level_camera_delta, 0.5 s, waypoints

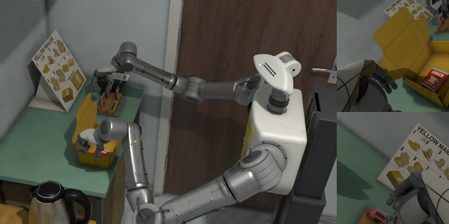R -201 1232 1855, 1 100 -1, -99 1 16, 21, tips 16 32 134, 25 69 136, 7 69 135, -11 43 71. L -198 1220 1395, -7 100 5, 80 9 -60, 44, tips 14 -21 134, 25 -81 136, 7 -81 135, -11 -43 72. Base. Camera 1347, 5 58 81, 100 -8 0

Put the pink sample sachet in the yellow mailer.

R500538499500499500501t500500500r500500499 L500500500500500500499t500500500i500500500m500500500r500500500 B500500500
